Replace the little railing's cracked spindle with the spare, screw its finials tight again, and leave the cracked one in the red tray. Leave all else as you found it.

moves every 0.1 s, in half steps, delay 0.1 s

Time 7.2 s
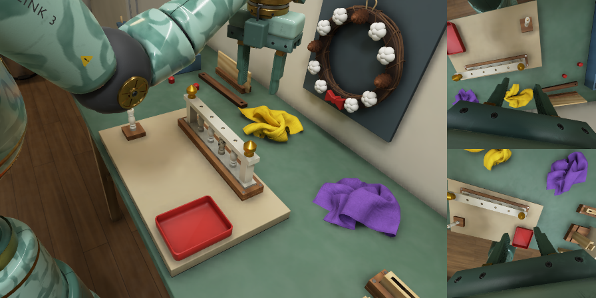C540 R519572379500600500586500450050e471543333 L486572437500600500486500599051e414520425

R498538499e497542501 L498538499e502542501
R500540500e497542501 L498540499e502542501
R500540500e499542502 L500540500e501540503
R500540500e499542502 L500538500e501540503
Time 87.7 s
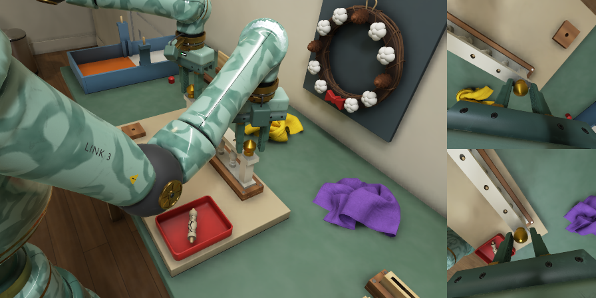C540 R519607380500600500596500526035e479574324 L485608436500600500416500554036e414542432

R500500500500382500500 L498500499500380500500
R499500497499382502500 L498498499500380500500
R498498499499380502500 L500498500498380499500e501490506
R498500499500382500500 L500498500498382499500
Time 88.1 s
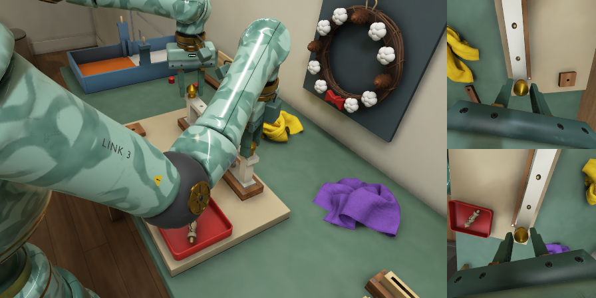C540 R519607380500600499529501596035e490571317 L486608436501600500410501457036e414541432

R500500500500382500500e523490486 L497500501499382502500
R498498499500382500500e509496494 L498500499499380502500
R498498499500382500500e505498496 L500498500500380500500
R498498499500380500500e504500498 L500498500500380500500
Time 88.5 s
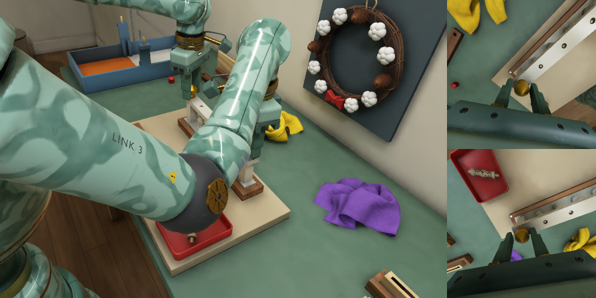C540 R519607380500600500454501589035e493570315 L486608436500600500466500406036e414540433

R500498500500380500500e502500501 L498498499500380500500
R500498500499380502500e499500502 L498500499498380499500
R500498500499380502500e499498502 L498498499498380499500
R500500500500382500500e500500500 L498498499499382502500
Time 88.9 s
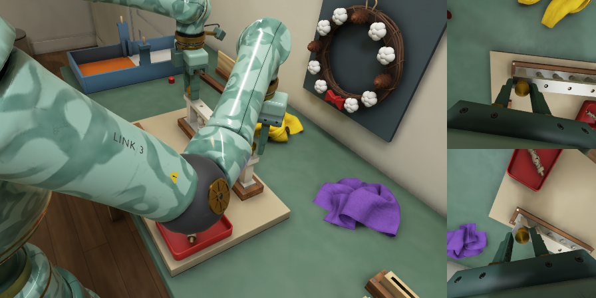C540 R519606380500600499402500519035e494570315 L485608436501600500552500414036e414539433

R500500500500382500500e500500500 L500498500499382502500
R498500499500380500500e500502500 L500500500500380500500
R500498500500382500500e499500502 L500500500500380500500
R498498499500380500479 L498500499498380499479
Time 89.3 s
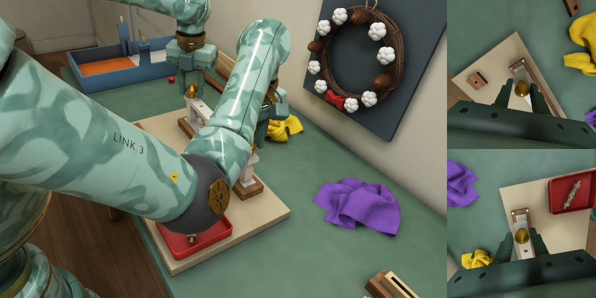C540 R519607380500600500431500427035e494570315 L485608436500600500600500498036e415537434

R498498499499412502500 L498498499498412499500
R501500498499460502500 L498498499500460500500
hold
hold
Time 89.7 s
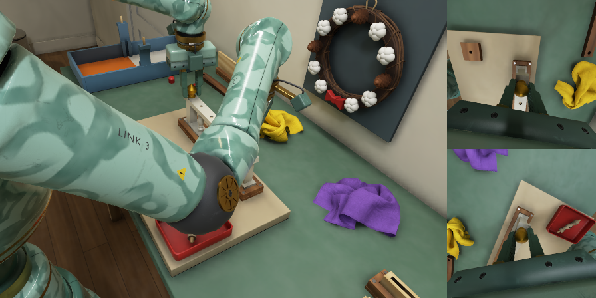C540 R519606380500600500465500406025e496568313 L485608436500600500593500537026e415537434

R498500499500532500500 L500498500501532498500
R498500499500580500500 L500498500501580498500
R500500500500610500500 L500498500501610498500
R500500500500618500500 L500498500501616498500
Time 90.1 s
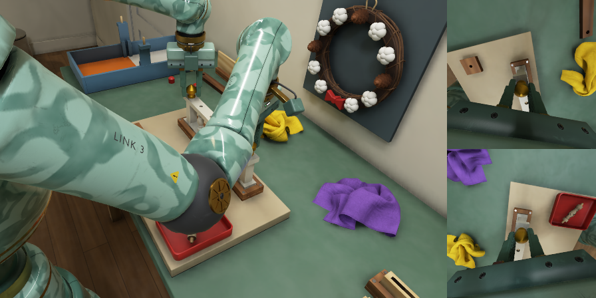C540 R519606380500600500433500426025e494570315 L486608436500600500600500499026e414537434

R498500499500620500500 L500500500501620498500
R500500500501620498500 L497498501501620498500
R500500500501618498500 L497500501501618498500
R500500500501618498500 L499500502501618498500
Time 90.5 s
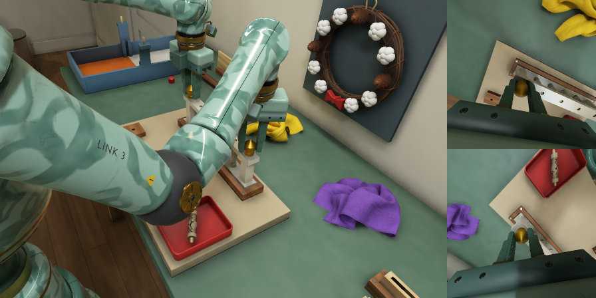C540 R519607380500600500402500518025e483573321 L486608436500600500553500415026e414540433

R502500501501618498500 L497500501500620500500e499500502
R502500501501620498500 L497500501500620500500
R502500501501618498500 L496500502500618500500
R503500499501618498500 L496500502501618498500
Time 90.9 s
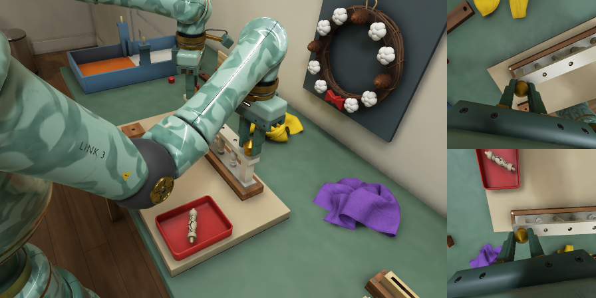C540 R519607380499600499443500582025e477574326 L486608436500600500478500402026e414540433

R503500499501618498500e468494525 L496500502501620498500
R503498499501618498500e485496512 L498500503502620501500
R503500499501618498500e497500501 L498500503502618501500
R503500499501620498500e501500498 L498500503503618499500
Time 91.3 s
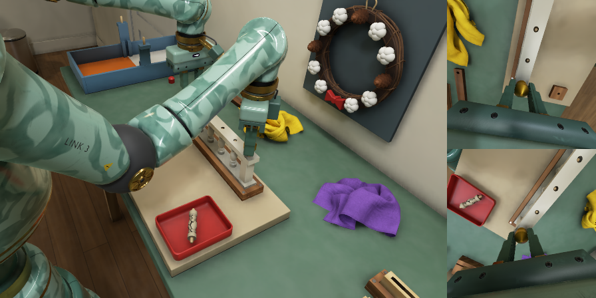C540 R519607380499600500538501592025e470573332 L486608436500600500406500466026e414542432

R501500498501620498500e497500501 L498500503503618499500
R501500498501618498500e500500500 L498500503501620498500
R503500499500618500500e504502498 L498500503501618498500
R503500499500618500500e502500501 L498500503501618498500
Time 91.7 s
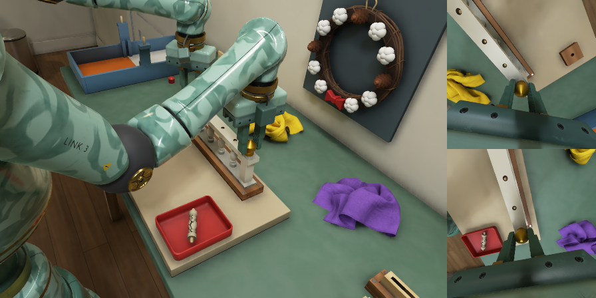C540 R519607380500600500596500527025e470573332 L485608436500600500415500552026e414542432

R501500498500618500500e500500500 L498500503501618498500
R501500498500620500500e502500497 L499500502501620498500
R501500498500618500500e501500498 L499500502501620498500
R501500498500618500500e499500502 L499500502501620498500
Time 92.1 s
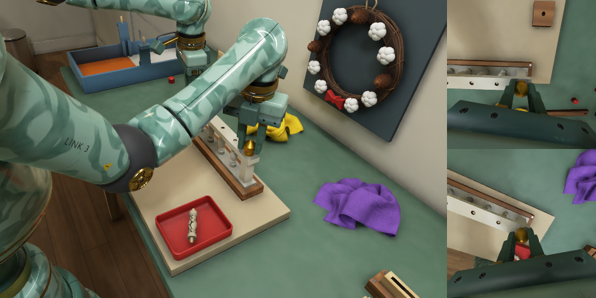C540 R519607380500600500582500443025e470573332 L485608436500600501487499599026e414543431

R501500498500588500500 L500500500500588500500
R501500498500540500500 L500500500500540500500
hold
hold
